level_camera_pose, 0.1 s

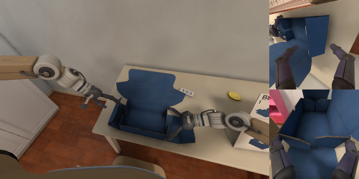R 166 538 238, -87 47 17, 20 0 98, 126, tips 0 -93 134, 0 90 136. L -132 462 298, 59 81 -4, -79 59 17, 93, tips 0 55 147, 0 -55 146. Base. Camera 1372, 0 75 66, 100 0 0
R541635309413547517520500598126t500500500i500500500 L467615325559581496421559517093t500500500i500500500 B500500500

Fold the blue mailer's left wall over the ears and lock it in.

Rt500502502i500497502 L464622325568573494428568515094
